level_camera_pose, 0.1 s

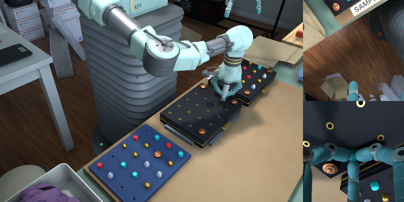R 279 590 730, 0 100 0, 31 0 95, 10, tips 0 -13 132, 11 7 133, -12 7 133. L 356 358 1015, 0 100 0, -70 0 -72, 142, tips 0 82 147, 71 -41 147, -71 -41 147. Base. Camera 661, 0 64 76, 100 -1 0
R570648432500600500531500595010t500500500i500500500m500500500 L589589504500600500430500428142t500500500i500500500m500500500 B500500500

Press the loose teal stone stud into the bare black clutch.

R565642426500600500535500594016t500496500i503502500m497502500
